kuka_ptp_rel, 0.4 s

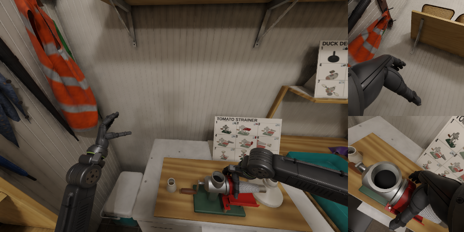R joints 78 67 -94 125 67 -66 68, 414 -211 169, -36 17 -92, 93 -1 -37, 81, tips 12 -22 96, 18 101 97, 3 102 98, -10 102 95, -24 98 78. L joints -1 14 13 133 35 -24 50, 508 243 401, 77 -64 0, -53 -64 -55, 81, tips 13 10 103, 18 -89 104, 3 -90 105, -11 -90 102, -24 -88 86. Torso joints 845. Base. Camera 142 6 685, 84 6 -54, 7 -100 0

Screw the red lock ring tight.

R: PTP_REL {A1 -17.30, A2 7.58, A3 -3.15, A4 13.36, A5 -62.56, A6 5.14, A7 27.84}
L: PTP_REL {A1 0.12, A2 0.02, A3 -0.07, A4 -0.19, A5 -0.01, A6 0.03, A7 -0.02}
